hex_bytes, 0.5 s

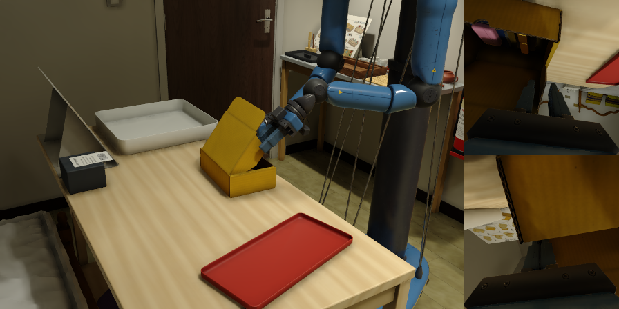R -17 557 1438, -90 9 -42, 42 0 -91, 6. L 85 518 1256, -71 62 -33, 42 0 -91, 30. Base. Camera 663, 0 40 92, 100 0 0

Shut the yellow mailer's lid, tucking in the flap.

7FE8017FC800800800FFE7279C95568CB8B5AF5AEC800800800
